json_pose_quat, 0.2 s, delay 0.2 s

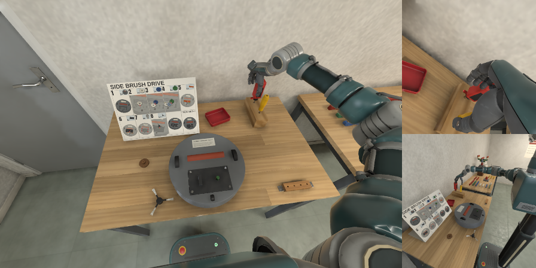R 680 -342 1042, 2 -2 -100, 100 3 2, 70, tips 15 4 124, 21 89 125, 4 90 125, -12 90 122, -27 92 108. Base. Camera 126 -16 1493, 58 -8 -81, -14 -99 0
{"arm": {"position": [0.680, -0.342, 1.042], "rotation": [0.014, 0.698, 0.716, -0.002], "gripper": 0.070, "thumb": [0.015, 0.004, 0.124], "index": [0.021, 0.089, 0.125], "middle": [0.004, 0.090, 0.125], "ring": [-0.012, 0.090, 0.122], "little": [-0.027, 0.092, 0.108]}, "base": [0.000, 0.000, 0.000]}

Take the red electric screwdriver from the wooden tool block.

{"arm": {"position": [0.680, -0.340, 1.043], "gripper": 0.071, "thumb": [0.015, 0.003, 0.124], "index": [0.021, 0.090, 0.125], "ring": [-0.012, 0.089, 0.122], "little": [-0.027, 0.091, 0.108]}, "base": [0.074, -0.061, -0.011]}
